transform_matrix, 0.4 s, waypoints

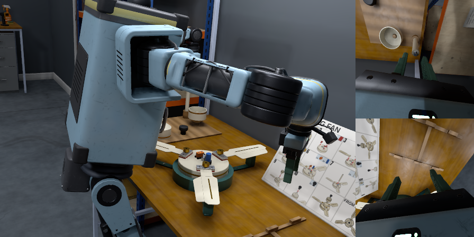R 381 -379 205, 0 0 -100, -76 -65 0, 74. L 471 616 248, -1 -1 -100, -5 100 0, 35. Base. Camera -259 -1112 668, 34 88 -34, 94 -34 6
right matrix: 0.653 -0.757 0.003 0.381 -0.757 -0.653 -0.002 -0.379 0.004 -0.001 -1.000 0.205; gripper: 0.074
left matrix: -0.999 -0.046 -0.010 0.471 -0.046 0.999 -0.005 0.616 0.010 -0.005 -1.000 0.248; gripper: 0.035
base: 0.000 0.000 0.000

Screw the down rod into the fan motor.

left matrix: -0.998 -0.056 0.001 0.469 -0.056 0.998 0.002 0.618 -0.001 0.001 -1.000 0.171
